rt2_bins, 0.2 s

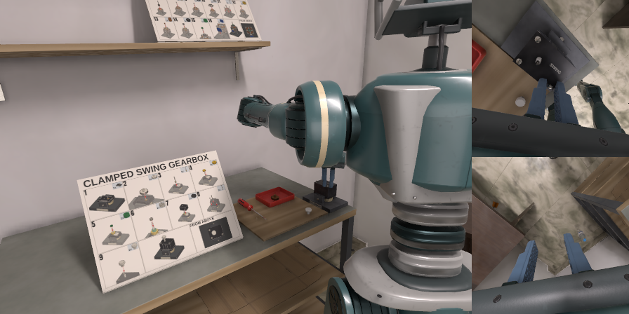R 390 -228 179, -1 0 -100, -2 100 0, 40. L 440 74 97, 1 0 -100, -42 -91 0, 13. Base. Camera -549 346 530, 95 6 -30, 5 -100 -6

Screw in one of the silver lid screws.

0 128 128 128 128 128 128 163 128 128 128 128 128 215 225 128 128 128
